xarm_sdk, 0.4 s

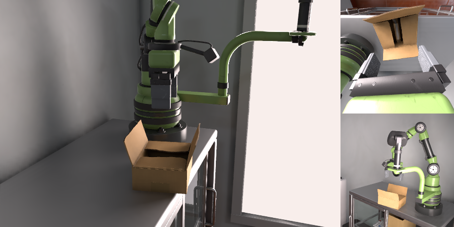R 224 103 190, 0 0 -100, 98 19 0, 94. Camera 885 337 358, -91 -31 -28, -32 95 0
arm.set_servo_cartesian([223.6, 102.8, 190.2, 179.8, -0.2, 100.7])
arm.set_gripper_position(850)

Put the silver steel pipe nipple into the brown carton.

finish()
